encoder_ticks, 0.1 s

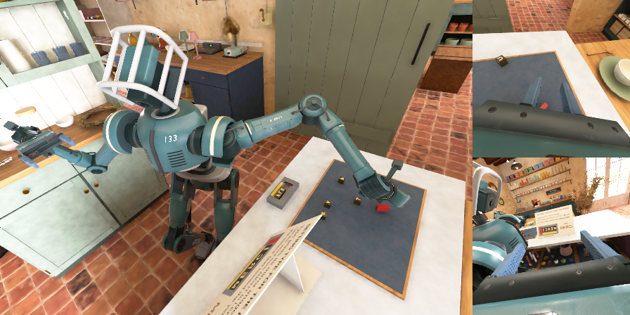R joints 7 49 49 122 -39 89 -25, 277 -296 1145, 22 97 -7, 97 -23 -4, 110. L joints 63 124 -97 87 -128 75 112, -18 815 899, -55 59 -59, 74 67 -1, 37. Torso joints 312. Base. Camera 599 494 1516, -71 -31 -64, -31 94 -11
2125,2603,2604,3433,1604,3062,1768,110,2763,3457,950,3039,588,2896,3325,37,312,0,0,2048

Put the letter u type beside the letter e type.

2124,2602,2604,3433,1604,3063,1768,110,2792,3432,921,2938,638,2969,3353,37,312,0,0,2048
